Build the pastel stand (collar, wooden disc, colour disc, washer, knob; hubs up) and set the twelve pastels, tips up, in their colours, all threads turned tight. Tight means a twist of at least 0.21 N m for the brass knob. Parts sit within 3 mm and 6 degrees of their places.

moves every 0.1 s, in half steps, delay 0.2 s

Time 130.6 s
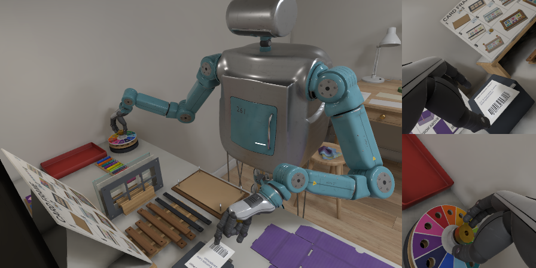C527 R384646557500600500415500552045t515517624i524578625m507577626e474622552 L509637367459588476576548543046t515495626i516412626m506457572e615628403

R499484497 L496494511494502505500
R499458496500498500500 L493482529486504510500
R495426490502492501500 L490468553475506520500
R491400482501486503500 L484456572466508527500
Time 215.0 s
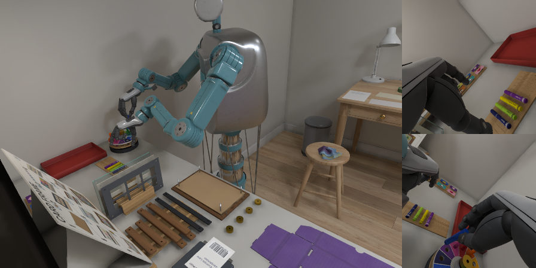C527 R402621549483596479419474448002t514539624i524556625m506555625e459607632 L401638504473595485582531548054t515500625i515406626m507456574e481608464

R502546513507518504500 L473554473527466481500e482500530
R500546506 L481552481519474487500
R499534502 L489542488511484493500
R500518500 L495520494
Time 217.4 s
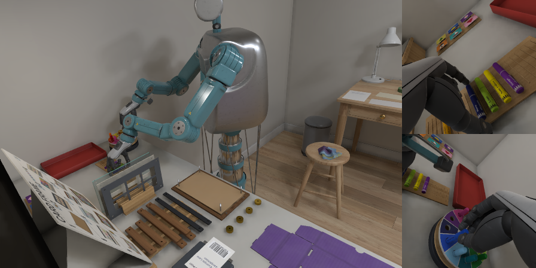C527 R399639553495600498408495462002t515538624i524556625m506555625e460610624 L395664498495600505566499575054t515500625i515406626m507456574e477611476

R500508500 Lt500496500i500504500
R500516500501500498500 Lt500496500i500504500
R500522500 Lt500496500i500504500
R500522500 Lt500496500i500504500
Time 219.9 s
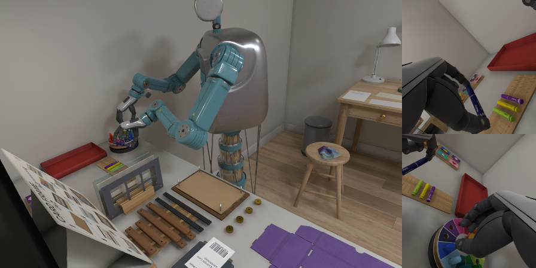C527 R399630549499600494414496450022t515528624i524566625m506566625e456606624 L404635508455587481584549525044t515493625i515413625m507455563e485609460

R499416449469436484500 L532442531484548545500e530472449
R499420449472440481500 L525450527488542540500
R500426452475444480500 L514462521490534532500
R501436454477448480500 L504476516492526525500
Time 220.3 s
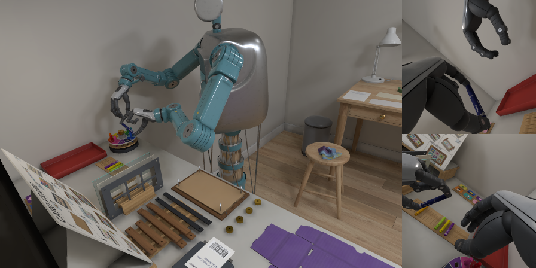C527 R399613539515596476443488419024t515528624i524567625m506567625e448597621 L411620516424564491565575487044t516493625i515413625m507455563e491604448

R509458459483456482500 L497488510495518517500
R516488463487468488500
R521516471492480493500
R523536480
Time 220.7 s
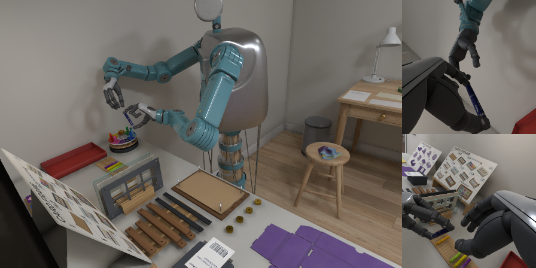C527 R401599529538588471474480406024t515528624i524567625m506567625e440584607 L413614520412548504545585472044t516493625i515413625m507455563e494600444

R521540486
R516536488
R511524493
R506512495
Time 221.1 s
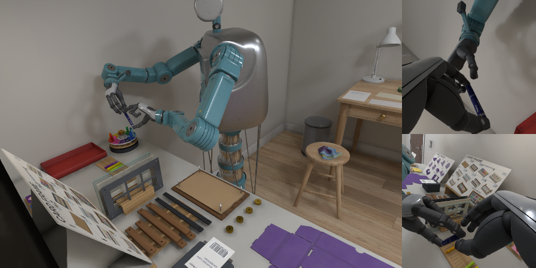C527 R405605524543585471482477404024t515528624i524567625m506567625e442585602 L412614520412547505544585471044t516493625i515413625m507455563e494600443

hold
hold
hold
Rt500505500i500495500m500495500
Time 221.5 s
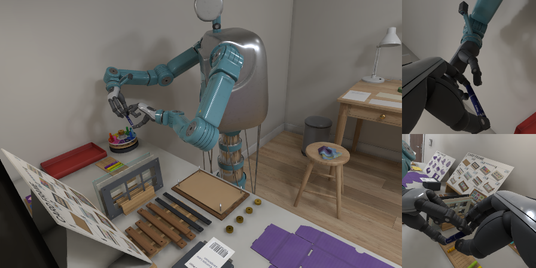C527 R407608523543585471482477405024t515528624i524567625m506567625e443588602 L412614520412548505544585471044t516493625i515413625m507455563e494600443

hold
Rt500505500i500495500m500495500
Rt500504500i500495500m500495500
Rt500504500i500495500m500495500
Rt500504500i500495500m500495500
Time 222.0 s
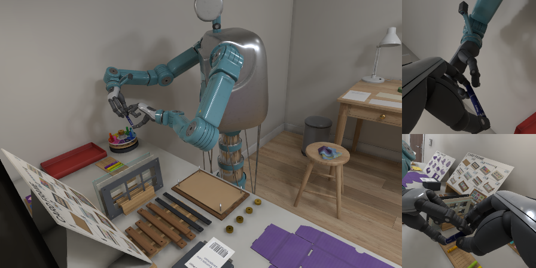C527 R407608523543585471482477405014t515533624i524561625m506561625e443588602 L412614520412548505544585471044t516493625i515413625m507455563e494600443

Rt500504500i500494500m500495500
Rt500499500i500496500m500495500
Rt500499500i500500499m500494500
Rt501506499i499497499m500499499
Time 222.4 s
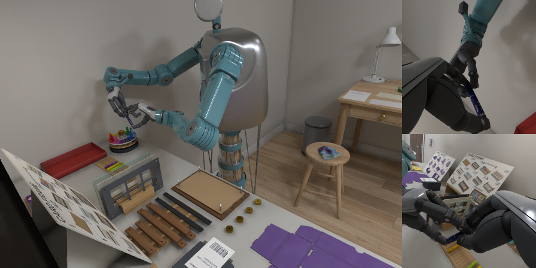C527 R407608523543585471482477405005t515536625i524556626m506555626e443588602 L412614520412548505544585471044t516493625i515413625m507455563e494600443

Rt501512497i499495498m500499498
hold
Rt501509497m500498498
hold
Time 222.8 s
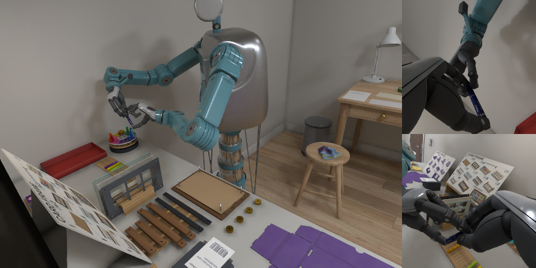C527 R407608523543585471482477404003t515537625i524556626m506554625e443588602 L412614520412548505544585471044t516493625i515413625m507455563e494600443

Ri498494498
Lt500488499
hold
Lt500491500i501510500
R497502501 L497500501t500497500i500503500
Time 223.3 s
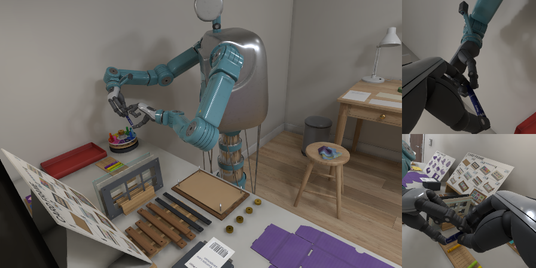C527 R407608523543585471482477405003t515537624i524556626m506554625e443588602 L412614520412547505544585471044t516493625i515413625m507455563e494600443

R496502501 L496502501t500501500i500499500
R492502500e493486502 Lt500501500i500498500
R489506501e491482501 L503498499t500502500i500498500
R478512504e490476497 L519490500t500502500i500498500
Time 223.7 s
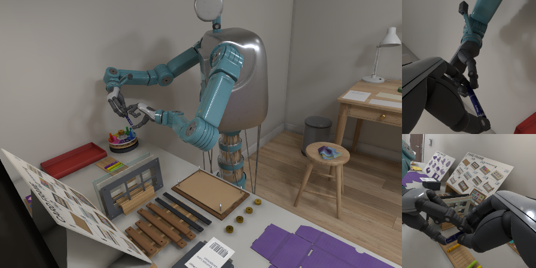C527 R406608523543585471482477405003t515537624i524556626m506554625e443587602 L412614520412548505544585471046t515494624i515411625m507455563e493600444

R469518507501504503500e490476499 L532486497501498498500t500505500i500495500m500500502
R472518516504520508500e496508541 L518500491504486487500m500501506
R485518529506534514500e508542582 L492520485510472474500t500504500m500502507
R496522541507546519500e524562604 L470538482514462462500m500501507
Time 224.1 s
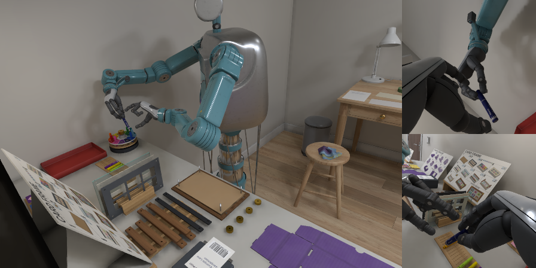C527 R401611524542586470479477405002t515537624i524556626m506554625e441583602 L416612519413549504546584472052t515498624i515407625m507455564e495600442

R500520546507556523500e536564601 L459548477516454455500m500500505
R504520547511562526500t502510496i498493497m500497499e541556590 L452556473521450452500m500500504
R505520545513564525500t502511496i498492497 L448560471524448451500
R503518545514564523500 L447562469529448453500
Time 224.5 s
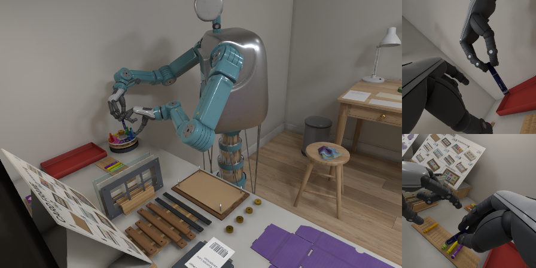C527 R399616532517592466450478416002t515537624i524556626m506554625e445593620 L410622515431572488572569498054t515500624i515406625m507457572e490604450

R501520544516564522500 L445562466534448456500e458510560
R498520539517560520500 L448562465537448461500e462504555
R498520535517554518500 L450560464540450466500
R498528527515540513500 L458560468539454470500
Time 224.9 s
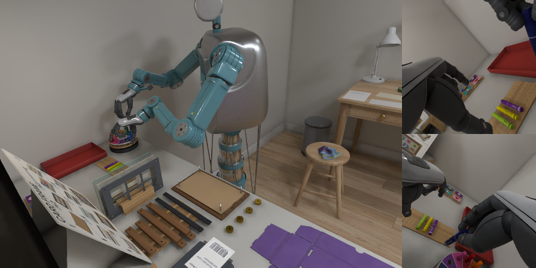C527 R399620542487596476422475443002t515538624i524556626m507554625e453602631 L400635508464592487584538540054t515500624i515406625m507457574e482609463

R499542518510528507500 L463556472533460475500
R499548510505514504500t502508498i498493498 L470554480524470482500
R499544504t502507498m500498499 L481550486516480488500
R498528499 L490534491508488494500
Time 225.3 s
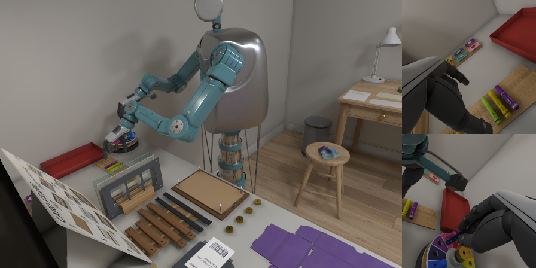C527 R398627548475596489411473463002t515538624i524556626m507554625e458608628 L392648502487599504571506570054t515500624i515406625m507457574e476609473

R500512500i499494498 L497514497503496499500
R500502500
L500500500
hold
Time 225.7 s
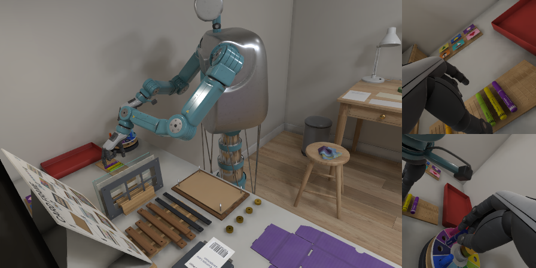C527 R398632548474596489411472464003t515537624i524556626m507554625e461610628 L390654501491599509566499576054t515500624i515406625m507457574e474609477

R500506500 L500504500
R501522503492500504500 L500512500
R503534505490500505500 L502522501500502500500
R501530504492500504500 L502526501
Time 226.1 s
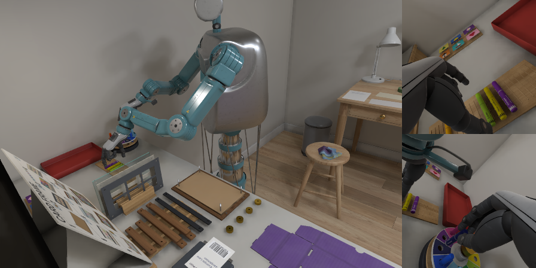C527 R398633548474596489411472464003t515537624i525556626m507554625e461610628 L390655501491599508566500575054t515500624i515406625m507457574e474609477

R500518500 L500524500
R504510501 L500522500
R504506501501500496500 L500520500
R492502498507500485500 L500516500
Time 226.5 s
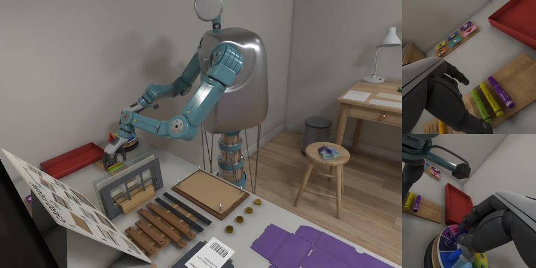C527 R398638548472595485412468465003t515537624i525556626m507554625e465613630 L390660501491599509566500575054t515500624i515406625m507457574e475610478

R481500492512500474500 L500514500
R474498488514500467500 L500514500
R478500491513500466500 L500510500
R487498494508500480500t502508498m500499500
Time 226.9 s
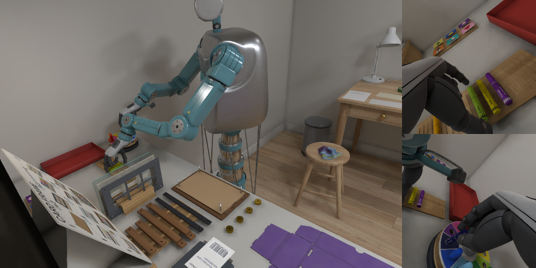C527 R397639548484598490409481464003t515537624i525556626m507554625e461611627 L390663501491599509566500575054t515500624i515406625m507457574e475611479

hold
L500500500
hold
Lt500499500i500501500
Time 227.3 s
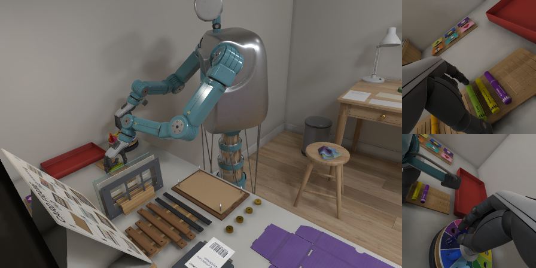C527 R395639547496600495407495463003t515537624i525556626m507554625e455606621 L390664501491599508566500575054t515500624i515406625m507457574e476611479

R500506500 Lt500495500i500505500
R500512500
R500520500501500498500 Lt500496500i500505500
R500524500 Lt500496500i500505500
R498524499501500498500 Lt500496500i500505500
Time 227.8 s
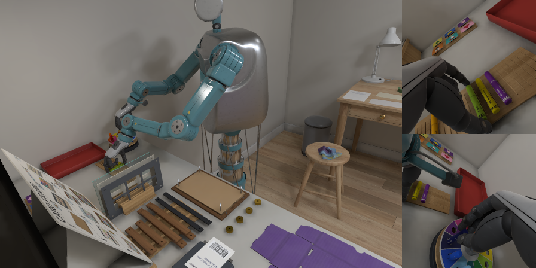C527 R395640547496600495407494463003t515537624i525556626m507554625e456607621 L390664501491599509566500575049t515497624i515410625m507457574e476611479

R496520499503500497500 Lt500499500i500501500
R496516499504500495500 Lt500496500i500504500
R498514499 Lt500492500i501509500m500500498
R500510500 Lt500488500i501513500m500500497
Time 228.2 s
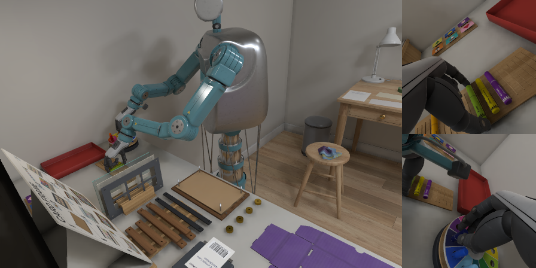C527 R394645547498600496407497463003t515537624i525556626m507554625e456607620 L390664501491599508566500575046t515495624i515412625m507457574e476611479

Lm500500497
R500502500 Lt501487500i501513500m500500497
Lm500500497
Rt503509497i498493497m499498499 Lm500500497
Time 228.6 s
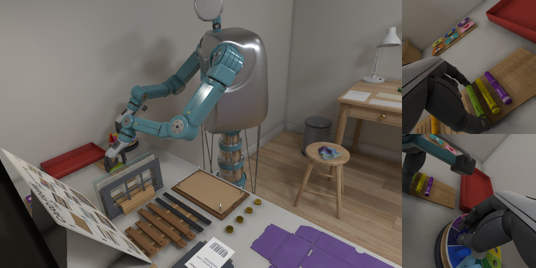C527 R394646547499600497407498463003t515537624i525556626m507554625e456607619 L390664501491599508566500575044t515494624i515414625m507457571e476611479

Rt502506498i499495498 L500494500m500500497
R500498500t500501500i500499500m500499500 L500476500e496494486
R500492500t500499500i500501500m501501500e492494504 L500452500499502502500i500513499m500500497
R500484500t500498500i500502500m501502500 L500426500497504501500
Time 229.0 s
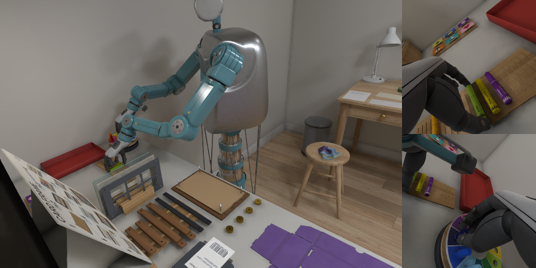C527 R394647547499600497407498463003t515537624i525556626m506554625e456607619 L391663501491599509566500575044t515494624i516414626m507457567e476611479

R500474500t500498500i500502500m500503500 L499404502495506503500
R500464500t500498500i500503500m500503500 L499386502492508504500m500499498
R501452498498496499500t500494500i499507500m500508500 L501374503490510505500
R503438490492482500500t500492500i499509499m500510500 L505368504486514506500e471462479
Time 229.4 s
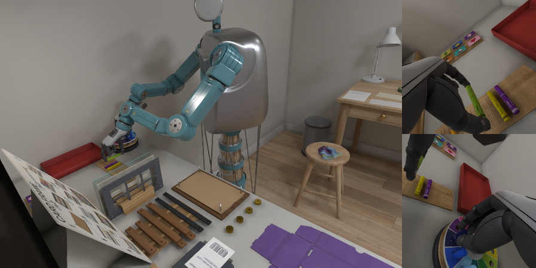C527 R394643547499600497407498463007t515535624i525558626m507557625e455606620 L390646501489599506569503573044t516494625i515414625m507457565e474608475

R505428483484468497500i499506499 L512374510480522511500e475460473
R508422473477452493500 L528394523471534520500e492472466
R509418465473442492500 L544422534464544529500
R510416461470436489500 L554462542460550534500
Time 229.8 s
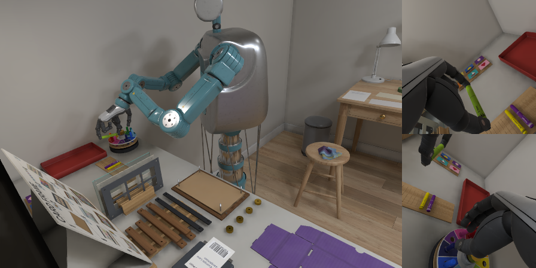C527 R395629544502599489414496449024t514527624i524566625m507566625e452602622 L392620503482598496577517562044t516494625i515414625m507456563e469601471

R510416461471436487500 L558492543461552538500
R508418461472438483500 L560506544466554544500
R507424463476442482500 L560508542471554546500
R509432463478446483500 L558508537475552547500e563498438
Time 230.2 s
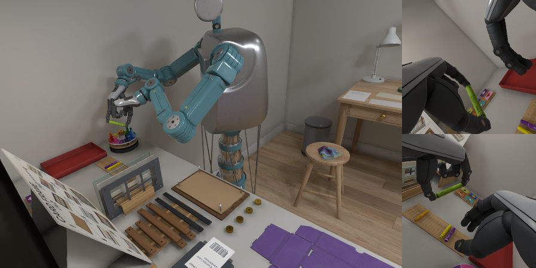C527 R398612536518595474444488418025t515527624i524567625m507567625e446594622 L402612511452586482583551523044t516494625i515414625m507456563e474601461

R513450466481454486500 L551508532480550546500e558490442
R520480469485466489500 L539506524485544541500e551486451
R523510472492478491500 L524508516489536534500e541486462
R524532478497488495500 L501512509494528527500e524488476
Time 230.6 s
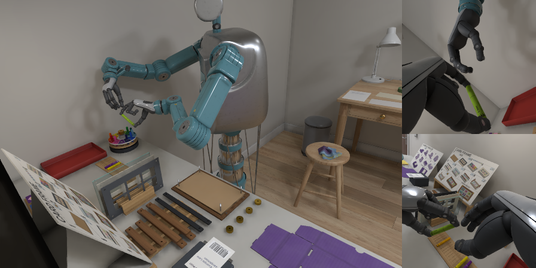C527 R400599528539587470475479405025t515527624i524567625m507567625e440583609 L413612518422562493562577484044t516494625i515414625m507456563e487601449

R522540484 L487514502497518518500
R518538489 L485508500500510508500
R513526493
R508514496
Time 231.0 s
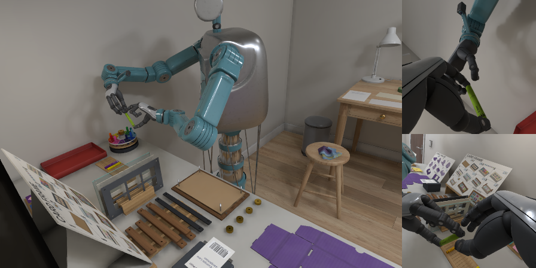C527 R406605524544585471482477404025t515527624i524567625m507567625e441583603 L413614520412548505544585471044t516494625i515414625m507456563e492599443

L501500498
hold
hold
Rt501503500m500499500
Rt501506500i500496500m500495500 Lt499487500i501512500m500499499
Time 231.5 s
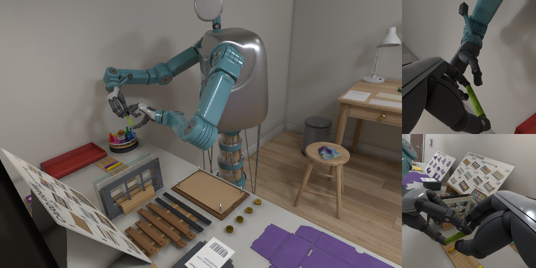C527 R407608523544585471482477404025t515527624i524567625m507567625e442586603 L412614520412547506544585471044t516494625i515414625m507456563e493599443

hold
Rt500505500m500495500
Rt500505500i500496500m500495500
Ri500496500m500495500
Rt500505500i500496500m500495500
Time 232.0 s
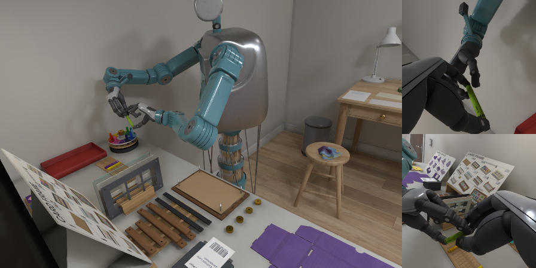C527 R407608523544585471482477404014t515533625i524563625m507561625e442586603 L412614520412547506544585471045t514494625i515414625m507455562e493599443

Rt500505500i500496500m500495500
Rt499500500i500496500m500495500
Rt500499499i500497500m500499499 Lt502487499
R500500500t500506498i499499500m499498499
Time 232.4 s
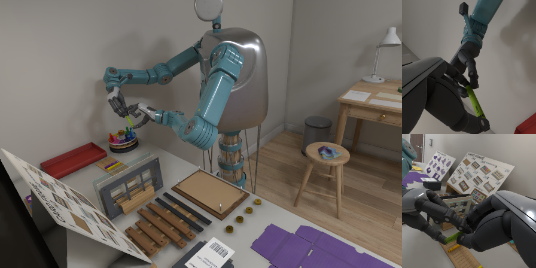C527 R407608523544585471482477404005t515537625i524558625m507556626e442586603 L412614520412547506544585471045t514494625i515414625m507455562e493599443

Rt501512496i499498499m499497498
Rt501515496i499497498m499496498
Rt501510497m500497498
Rt501508498
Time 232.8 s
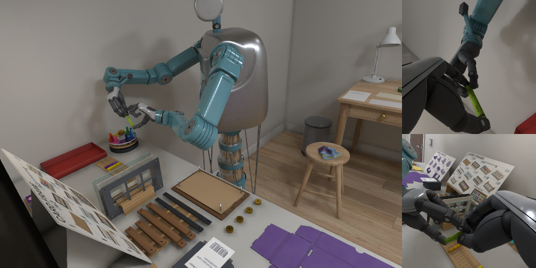C527 R407608523544585471482477404003t515538624i524558626m506555625e442586603 L412614520412547506544585471044t515494624i515414625m507455562e493599443

hold
Rm500498499
hold
Lt500492500i501509500
R498500499 L497502501t500498500i500502500
R494502500 Lt500501500i500499500
R492504500 L497502501t500501500i500499500
R487506502 L504498501t500502500i500498500
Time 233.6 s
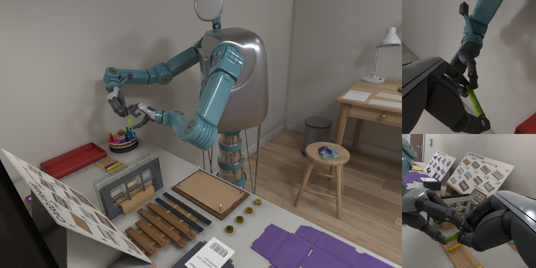C527 R407608523544585471482477404003t515538624i524558625m506554625e442586603 L412614520412547506544585471045t515494624i515413625m507455562e492599443

R475514505499504502500 L521488498t500503500i500498500
R464518514501512504500e495492511 L529486494501494496500t500506500i500494500m500501503
R467518532504528508500e501520559 L509504490507482483500t500505500m500501506
R476518551507544513500 L481526488513468471500t500503500i501497500m500500507
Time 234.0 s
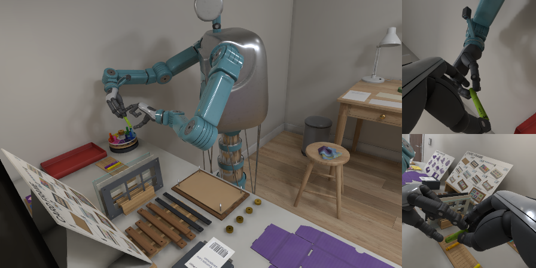C527 R404610523543585471481477405003t516539624i524559625m506555625e442584602 L414613520412547506544585471049t515496624i514411625m507455562e493599442

R484520566509560518500 L459544485517458457500m500500506
R484518572511568520500e543562612 L448554480519452451500m500500505e452528561
R485516575511572520500t500509497i499494498m500497499e546552594 L443558476524450451500m500501504e448522566
R486514573513574519500t500510497i499493498m500496499e545542570 L439560475529450453500e452520569
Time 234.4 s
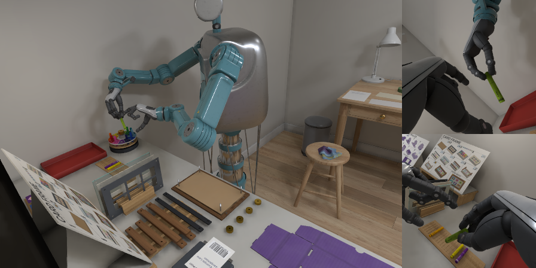C527 R397614533526590465455479413003t516539624i524559625m506555625e444592619 L412618517423564494564576489055t515501624i515406625m507456570e490603448

R484514572516574517500e541536544 L439562475535448454500m500500502e457516566
R482516572518574516500t500510496 L439562473538448457500
R478516571519574514500m500496498 L442562472541450462500
R479516569520572510500 L446560471541454469500
